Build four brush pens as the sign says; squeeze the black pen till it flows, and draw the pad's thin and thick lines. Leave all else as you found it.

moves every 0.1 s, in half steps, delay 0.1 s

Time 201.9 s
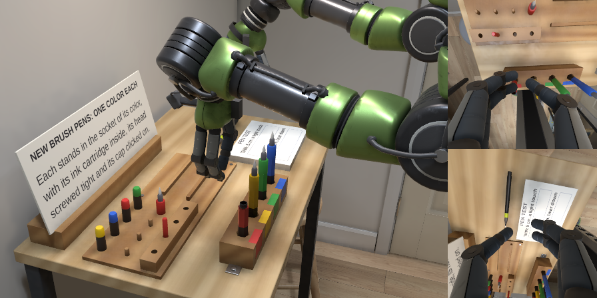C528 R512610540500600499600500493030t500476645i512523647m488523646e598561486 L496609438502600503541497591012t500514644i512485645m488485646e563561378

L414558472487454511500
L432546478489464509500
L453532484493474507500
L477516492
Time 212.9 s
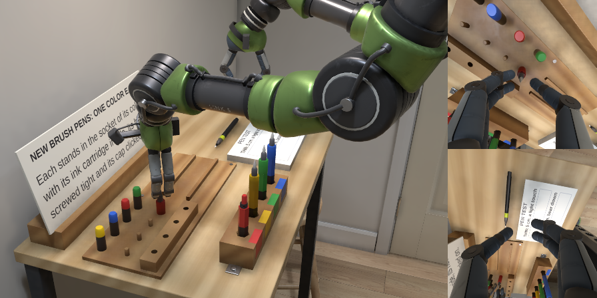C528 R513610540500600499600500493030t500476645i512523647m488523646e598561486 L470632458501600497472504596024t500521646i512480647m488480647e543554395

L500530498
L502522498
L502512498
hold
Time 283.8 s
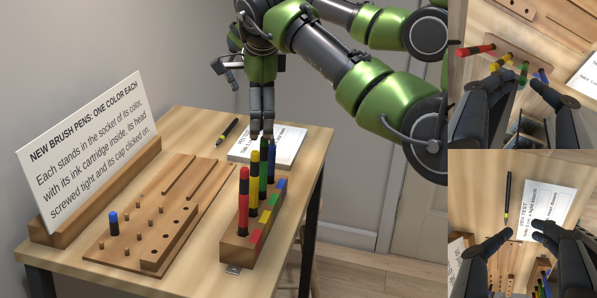C528 R513610540500600499600500493030t500476645i512523647m488523646e598561486 L513597458502600491496509599024t500521645i512480647m488480647e566561381

L394542470500488500500
L390550468500488502500
L390552468500488502500
L392552468500488502500
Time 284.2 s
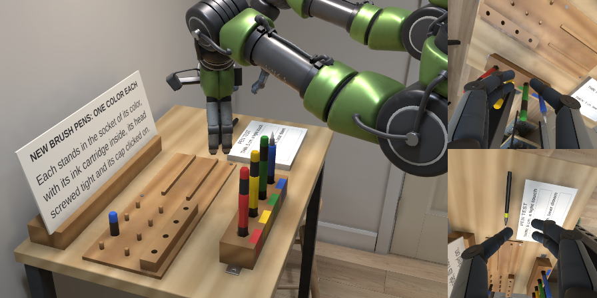C528 R512610540500600499600500493030t500476645i512523647m488523646e598561486 L493606452503599490489510599024t500521645i512480647m488480647e559560385

L392550468500488502500
L390550468500488504500
L390550470502488504500
L390550470502488502500
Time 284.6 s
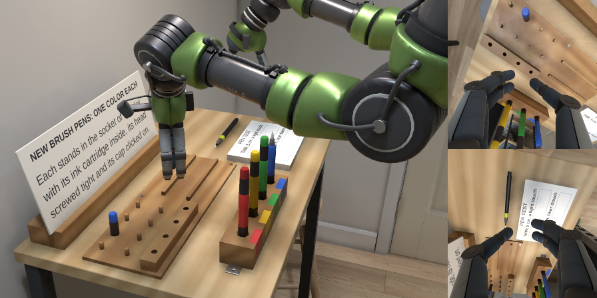C528 R513610540500600499600500493030t500476645i512523647m488523646e598561486 L473615447503600491481510598024t500521645i512480647m488480647e548557389

L394550470500488502500
L400546471500488502500
L424536477500490502500
L447524483
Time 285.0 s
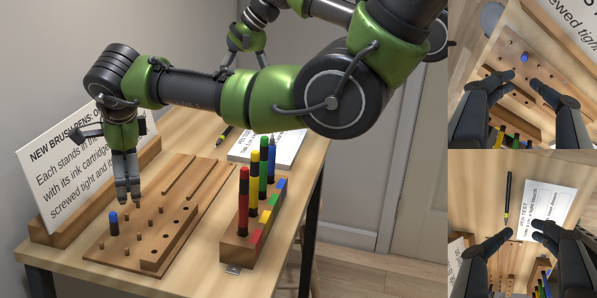C528 R512610540500600500600500493030t500476645i512523647m488523646e598561486 L455624442504600491474510596024t500521645i512480647m488480647e534551392

L473512490
hold
hold
hold
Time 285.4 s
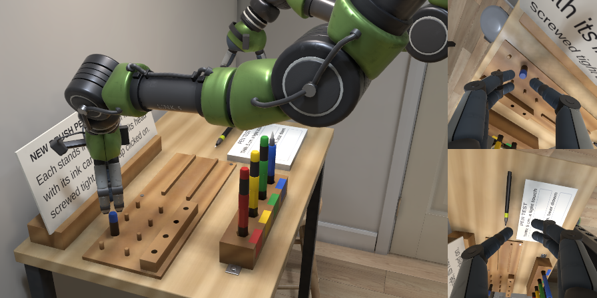C528 R513610540500600500600500493030t500476645i512523647m488523646e598561486 L451626441503600491473510596024t500521645i512480647m488480647e530549393

L502498500
hold
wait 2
L502508498502498502500
L502520498
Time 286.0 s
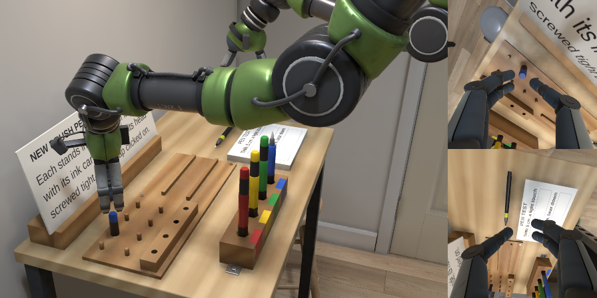C528 R512610540500600499600500493030t500476645i512523647m488523646e598561486 L451626441503600491473509596024t500521645i512480647m488480647e531549393

L502532498502498502500
L500536500
L500532500
L500524500
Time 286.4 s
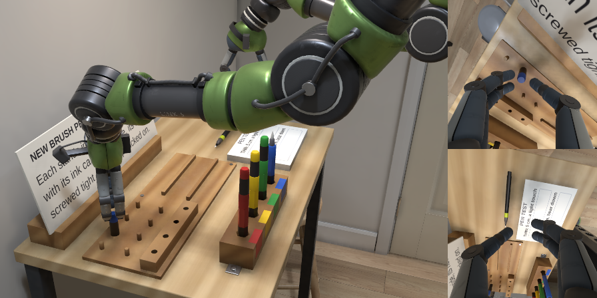C528 R513610540500600500600500493030t500476645i512523647m488523646e598561486 L451632441502600492472508596024t500521645i512480647m488480647e529548394

hold
hold
hold
Lt500496500i500505500m500504500
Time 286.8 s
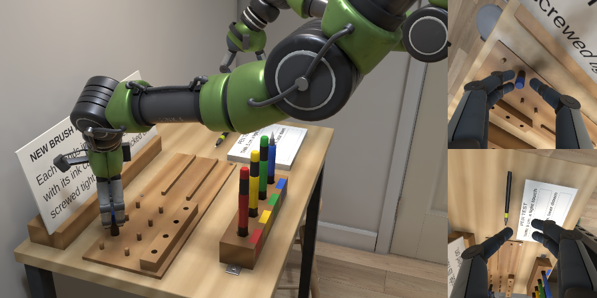C528 R512610540500600499600500493030t500476645i512523647m488523646e598561486 L451634441502600492472508596024t500521645i512480647m488480647e528548394

Lt500495500m500505500
Lt500495500i500506500m500505500
Lt500495500i500506500m500505500
Lt500495500i500506500m500505500
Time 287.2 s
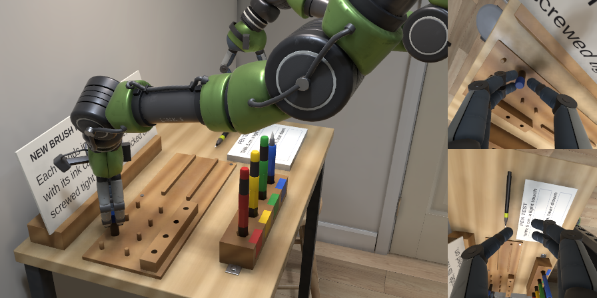C528 R512610540500600499600500493030t500476645i512523647m488523646e598561486 L451634441502600492472508596012t500515645i512486647m488485647e529548394

Lt500495500i500506500m500505500
Lt500499500i500506500m500503500
Lt500493496i500506497m500506497
Lt500485492i500511494m500512494
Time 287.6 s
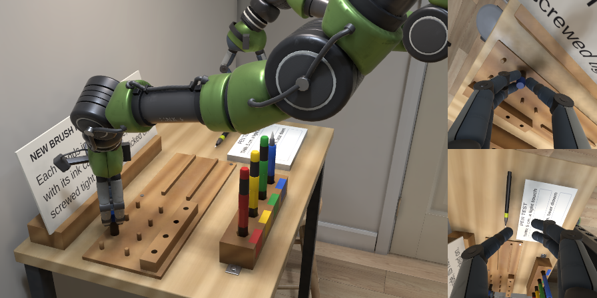C528 R513610540500600499600500493030t500476645i512523647m488523646e598561486 L451634441502600492472508596007t500513646i512490647m488488647e529548394

L502500498t500478488i500515492m500516492
Lt500480490
Lt500482491
Lm500516493
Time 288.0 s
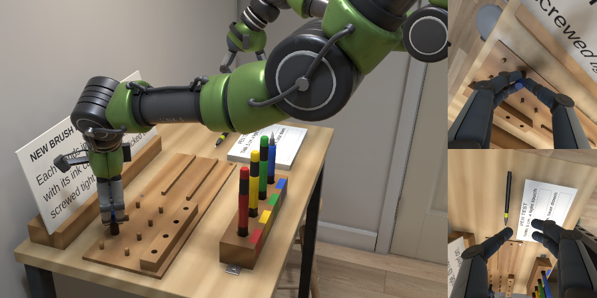C528 R512610540500600499600500493030t500476645i512523647m488523646e598561486 L451634441502600492472508596003t500510644i512491646m488488646e528548394

Lt500483492
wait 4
L502484498
L502468498
L502448498
L504430498
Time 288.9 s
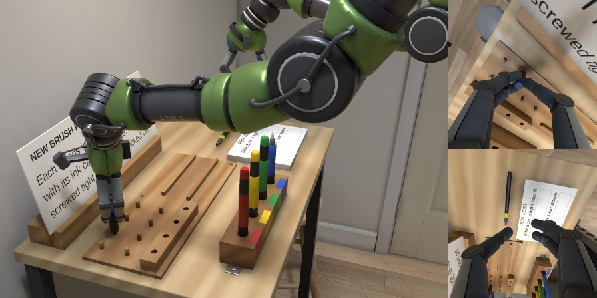C528 R512610540500600499600500493030t500476645i512523647m488523646e598561486 L451631441502600492472508596003t500510644i512491646m488488646e530549393

L510408501
L520396506500502500500
L547406518500506500500
L576428531500508500500
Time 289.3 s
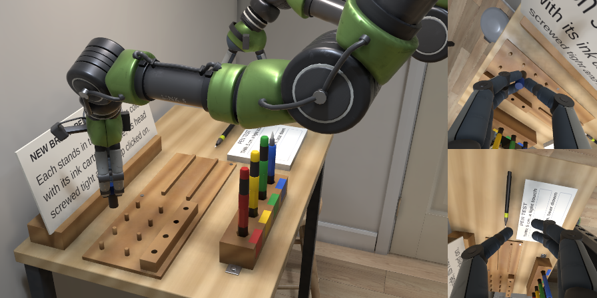C528 R512610540500600499600500493030t500476645i512523647m488523646e598561486 L452614442501600492473508596003t500510644i512491646m488488646e536552392

L599450541500510500500
L609464544500512500500
L610470546500512498500
L610472546500512498500
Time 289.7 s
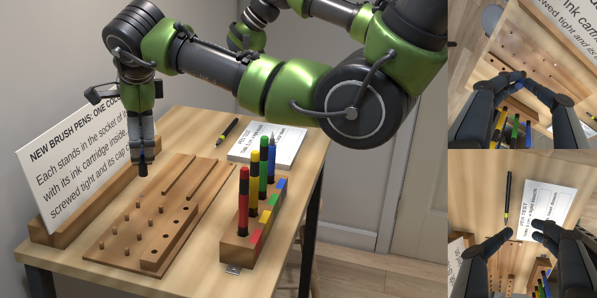C528 R513610540500600499600500493030t500476645i512523647m488523646e598561486 L470605450500600492479508597003t500510644i512491646m488488646e547557390

L610472546500512498500
L610472546500512500500
L610472546500512500500
L611472544500514500500
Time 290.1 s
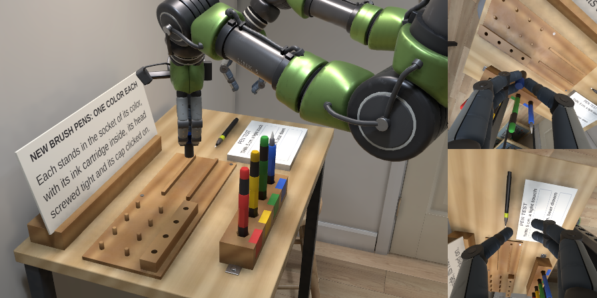C528 R512610540500600499600500493030t500476645i512523647m488523646e598561486 L489600459500600492486508599003t500510644i512491646m488488646e557559388

L611472544500514498500
L611474544500512498500
L608478546500510498500
L601484541500508500500
